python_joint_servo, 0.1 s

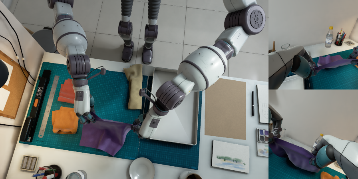R joints 39 24 -29 97 8 -48 39, 814 -125 134, 40 20 -90, 92 -1 40, 0, tips 23 48 154, 30 65 156, 6 60 154. L joints 67 35 -61 85 50 -52 57, 820 77 137, -6 -44 -90, -100 -4 8, 0, tips 21 -49 154, 30 -64 155, 6 -62 155. Torso joints 527. Base. Camera 924 79 1038, -29 -3 -96, -14 99 1
right.servo_j([0.678, 0.425, -0.504, 1.701, 0.147, -0.837, 0.684])
right.gripper.move(0.000)
right.move_thumb(0.023, 0.048, 0.154)
right.move_index(0.030, 0.065, 0.156)
right.move_middle(0.006, 0.060, 0.154)
left.servo_j([1.167, 0.611, -1.061, 1.490, 0.866, -0.910, 0.989])
left.gripper.move(0.000)
left.move_thumb(0.021, -0.049, 0.154)
left.move_index(0.030, -0.064, 0.155)
left.move_middle(0.006, -0.062, 0.155)
torso.move(0.527)
base.move(0.000, 0.000, 0.000)

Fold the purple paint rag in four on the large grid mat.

right.servo_j([0.692, 0.438, -0.499, 1.725, 0.172, -0.872, 0.677])
right.move_thumb(0.023, 0.063, 0.149)
right.move_index(0.029, 0.052, 0.151)
right.move_middle(0.006, 0.058, 0.153)
left.servo_j([1.167, 0.620, -1.060, 1.549, 0.771, -0.920, 1.032])
left.move_thumb(0.023, -0.066, 0.148)
left.move_index(0.029, -0.050, 0.151)
left.move_middle(0.006, -0.057, 0.153)
